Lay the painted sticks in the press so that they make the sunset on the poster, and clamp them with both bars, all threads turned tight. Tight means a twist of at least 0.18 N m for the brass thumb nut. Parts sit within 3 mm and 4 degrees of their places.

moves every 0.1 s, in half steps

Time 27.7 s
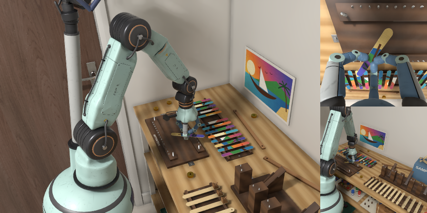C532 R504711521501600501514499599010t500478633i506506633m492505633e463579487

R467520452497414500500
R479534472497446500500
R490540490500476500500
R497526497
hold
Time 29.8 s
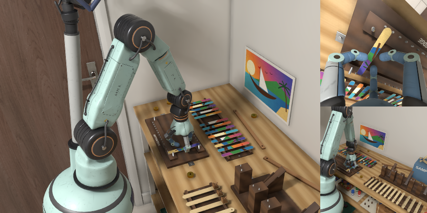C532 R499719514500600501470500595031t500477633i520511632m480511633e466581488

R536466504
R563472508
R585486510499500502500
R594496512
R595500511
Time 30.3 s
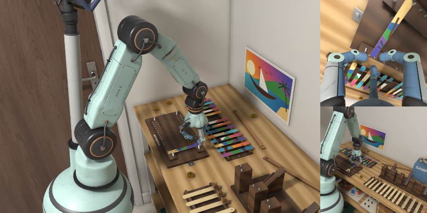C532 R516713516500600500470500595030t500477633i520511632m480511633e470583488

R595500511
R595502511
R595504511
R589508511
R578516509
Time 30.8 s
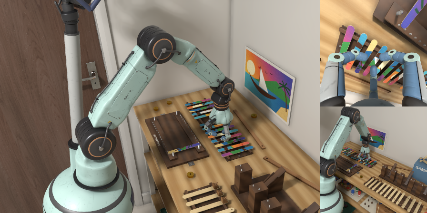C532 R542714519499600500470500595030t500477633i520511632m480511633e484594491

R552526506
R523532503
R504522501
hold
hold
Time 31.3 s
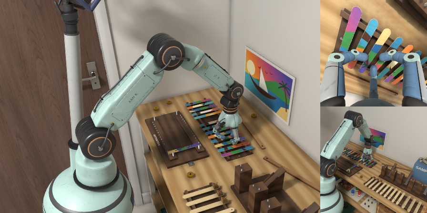C532 R549720520500600500470500595030t500477633i520511632m480511633e489601493

hold
hold
R500510500
R500520500
R500520500
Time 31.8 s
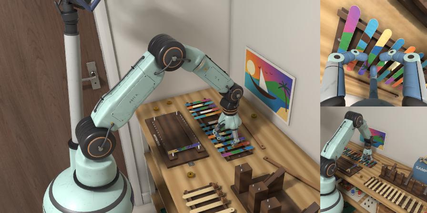C532 R549722520500600500470500595030t500477633i520511632m480511633e490602493

R502514501
R500508500
hold
hold
Rt500505500i496498500m505498500
R500502500
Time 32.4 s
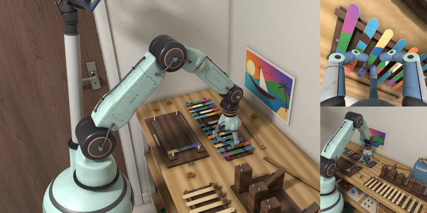C532 R549724520500600500470500595026t500480632i519511632m482511633e491602493

Ri496498500m505498500
Rt500500501i496498500m505497500
Rt500498500i496497500
Ri496497500m504496499
Ri496497500m505496499
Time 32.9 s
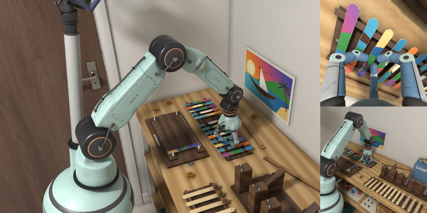C532 R549724520500600500470500595018t500479632i513508633m488508633e491602493

Ri496497500
Ri496497500m504497500
Ri496497500m504497500
Ri495497500m504497500
Ri495497500m504497500
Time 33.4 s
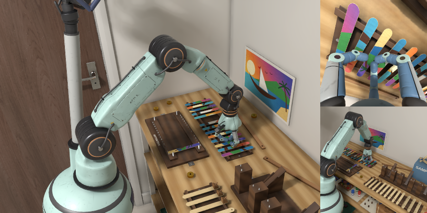C532 R549723520500600500470500595012t500478633i508506633m493506633e491602493

Ri495497500m504496500
Rt500503500i499498499m501498499
Rt500506498i497497496m503497496
Ri496497495m504497495
hold
hold
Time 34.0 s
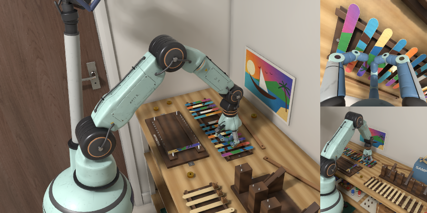C532 R549723520500600500470500595011t500478633i507506633m493506633e491602493

R500486500
R494468501
R474454500
R450450498
R424468497
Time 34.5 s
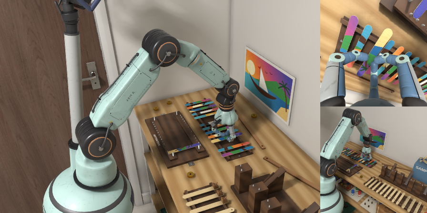C532 R543715520500600500470500595010t500478634i507505633m493505632e484595491

R406490498500500500500
R399498497
R400498496
R400500496
R399500497
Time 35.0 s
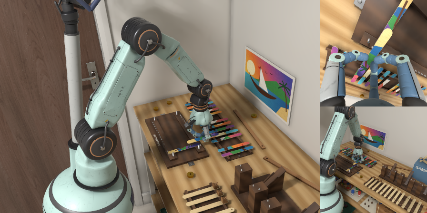C532 R517713519501600500470500595010t500478634i507505632m493505632e470583489

R403504498499502502500
R413510496
R440522497
R472530500
R492522501
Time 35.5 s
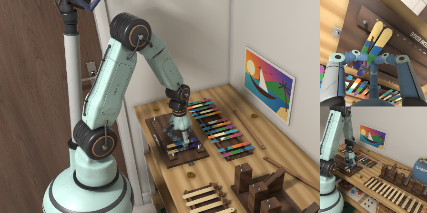C532 R497718519501600500471500596010t500478634i507505632m493505632e465580489

hold
hold
hold
hold
R500504500
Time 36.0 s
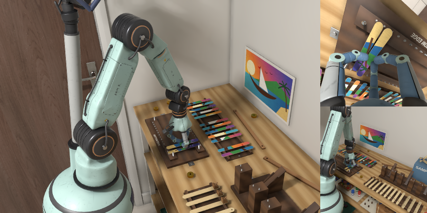C532 R497718519500600500471500596010t500478634i507505632m493505632e465581490

R499508502
R499510502
R500508500
R500506500t500504497i500499498m500499498
R500504500t500501499i507503500m493503500
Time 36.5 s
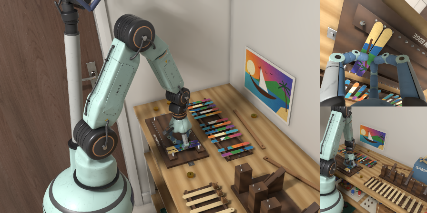C532 R497721519500600500471500596010t500478634i507505632m493505632e467582491

Rt500499499i512506500m488506500
Ri513506501m487506501
hold
Ri504502501
R500498500i501500500m499500500
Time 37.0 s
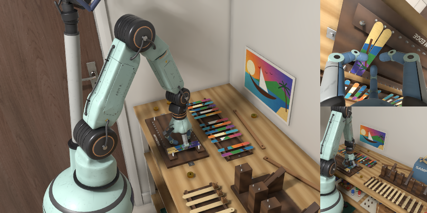C532 R497721519500600500471500596030t500477633i520512633m480512633e467582491

R502482501
R504466511
R515464538
R529474568
R537488587500498500500
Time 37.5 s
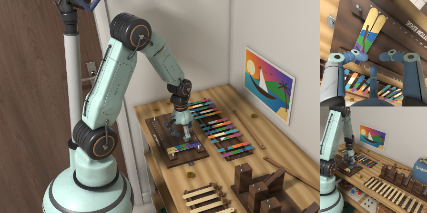C532 R501714527500600500471500596030t500477633i520511633m480511633e464581491

R539498594
R539502594
R541500595
R539500597
R539502594
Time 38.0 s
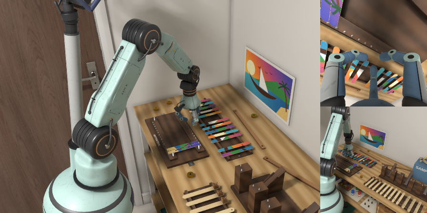C532 R512713553500600499470501596030t500477633i520511633m480511633e471591505

R539502594
R539500594
R540500593
R539502594
R539508591
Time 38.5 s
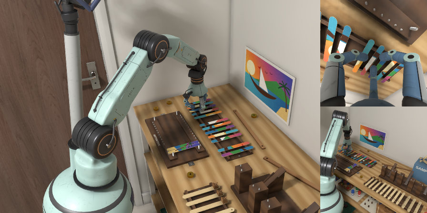C532 R522713579500600499470501596030t500477633i520511633m480511633e477607520

R535514583
R524526556
R511532525
R504522508
hold
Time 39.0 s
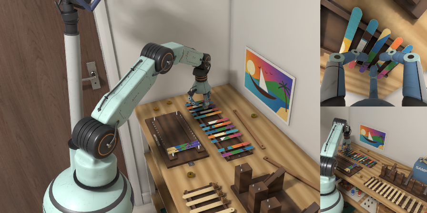C532 R528719591500600499470501596030t500477633i520511633m480511633e480622528

hold
hold
hold
R500510500
R500520500502498501500
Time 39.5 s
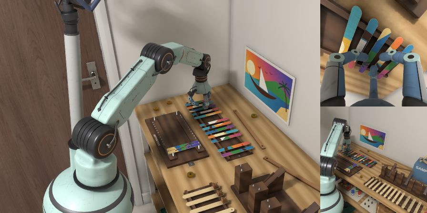C532 R528720591501600500470500596030t500477633i520511633m480511633e480622528

R500522500
R500516500
R500508500
hold
Rt500505501i496498500m504498500
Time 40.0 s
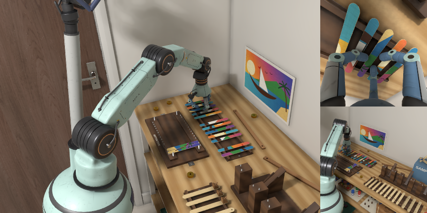C532 R528723591500600501470500595030t500478632i520511633m480511632e481623529

hold
Ri496498500m504498500
Rt500499500i496497500m504497500
Ri496497500m504497500
Ri496497500m504497500
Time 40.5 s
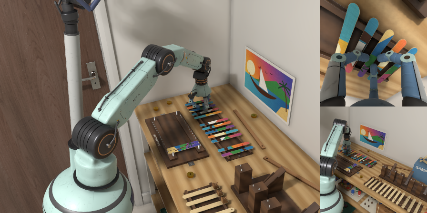C532 R528723592500600501470499595020t500480633i515509633m486509633e481623529

Ri496497500m504497500
Ri496497500m504497500
Ri495497500m504497500
Ri495497500m505497500
Ri495496500m505496500
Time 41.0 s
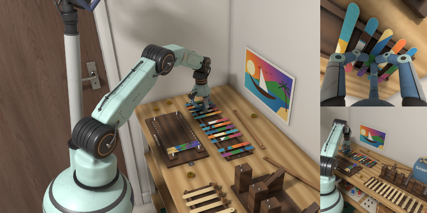C532 R528723592500600501470499595013t500479633i509507633m491507633e481623529

Ri495496499m505496499
Ri495496499m505496499
Rt500503499i498497498m502497498
Rt500506498i496496496m504496496
R501506498t500506497
Ri496496496m504496496
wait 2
R501486498
R498468496
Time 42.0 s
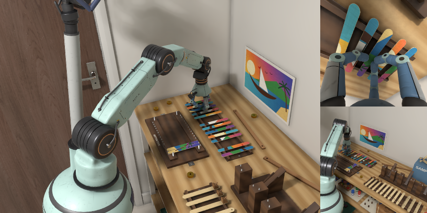C532 R528722591500600500470500595010t500479633i507506633m493506633e481623528

R489454476
R478450451
R469466428
R460488413
R457498408500502500500
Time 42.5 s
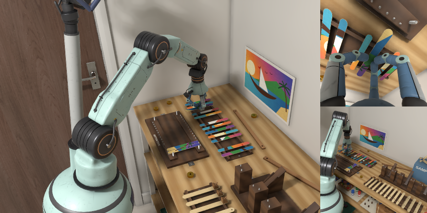C532 R521713577500600501470499595010t500479633i507506633m493506633e476604518

R455500406
R457500408
R457500408
R458498406
R458498406
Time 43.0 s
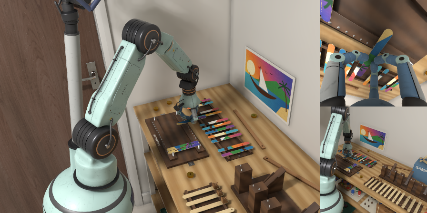C532 R509713551501600502470499596010t500479633i507506633m493506633e470589503

R457500408
R457500408497502500500
R460504410
R462510420
R473522444
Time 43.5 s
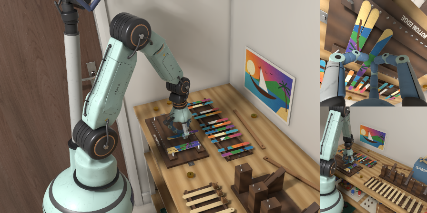C532 R498714526501600501471499596010t500479633i507506633m493506633e463580491

R488530474499500502500
R496522492
hold
hold
hold
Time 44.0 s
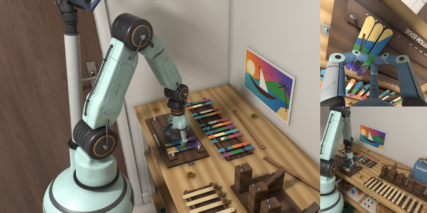C532 R496718523500600501471499596010t500479633i507506633m493506633e465581491

hold
R500504500
R500510500500498500500
R500510500
R500508500
